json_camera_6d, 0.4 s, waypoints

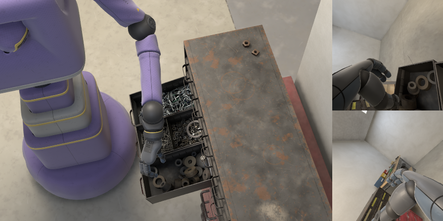R -494 159 1353, 97 -21 -8, 15 87 -46, 83, tips 17 -11 104, 26 92 107, 7 92 107. L -29 189 1590, 45 65 61, 55 -74 38, 43, tips 17 -11 105, 26 -69 106, 7 -69 106. Camera 1590, -7 -47 -88
{"right": {"position": [-0.494, 0.159, 1.353], "rotation": [-0.164, -0.440, -0.883, 0.152, 0.873, -0.463], "gripper": 0.083, "thumb": [0.017, -0.011, 0.104], "index": [0.026, 0.092, 0.107], "middle": [0.007, 0.092, 0.107]}, "left": {"position": [-0.029, 0.189, 1.590], "rotation": [-0.701, -0.165, 0.694, 0.550, -0.743, 0.380], "gripper": 0.043, "thumb": [0.017, -0.011, 0.105], "index": [0.026, -0.069, 0.106], "middle": [0.007, -0.069, 0.106]}}

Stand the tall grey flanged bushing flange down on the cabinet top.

{"right": {"position": [-0.491, 0.176, 1.385], "rotation": [-0.164, -0.441, -0.882, 0.151, 0.872, -0.465], "gripper": 0.083, "thumb": [0.017, -0.011, 0.104], "index": [0.026, 0.092, 0.107], "middle": [0.007, 0.092, 0.107]}, "left": {"position": [-0.026, 0.206, 1.620], "rotation": [-0.701, -0.164, 0.694, 0.551, -0.743, 0.380], "gripper": 0.043, "thumb": [0.017, -0.011, 0.105], "index": [0.026, -0.070, 0.106], "middle": [0.007, -0.069, 0.107]}}
